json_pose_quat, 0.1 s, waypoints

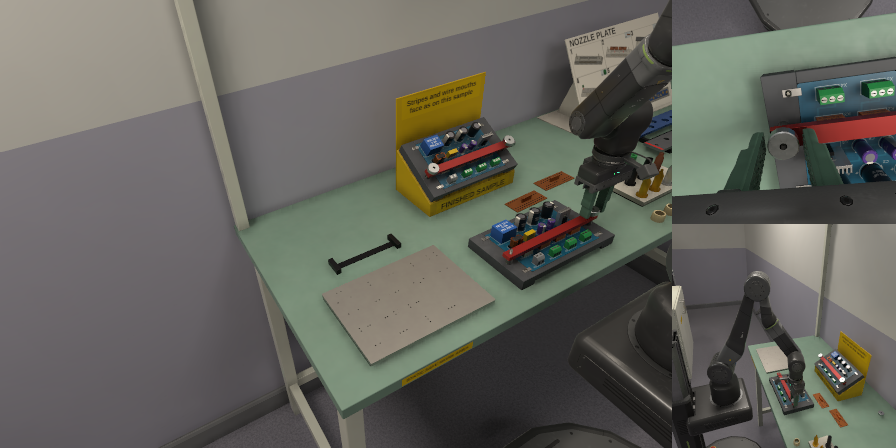R 369 -167 57, 0 0 -100, 6 100 0, 34. Base. Camera -99 684 693, 72 -33 -61, -48 -88 -8
{"arm": {"position": [0.369, -0.167, 0.057], "rotation": [0.002, -0.030, -1.000, 0.000], "gripper": 0.034}, "base": [0.000, 0.000, 0.000]}

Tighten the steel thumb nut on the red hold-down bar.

{"arm": {"position": [0.368, -0.167, 0.057], "rotation": [0.002, -0.031, -1.000, -0.001], "gripper": 0.039}}
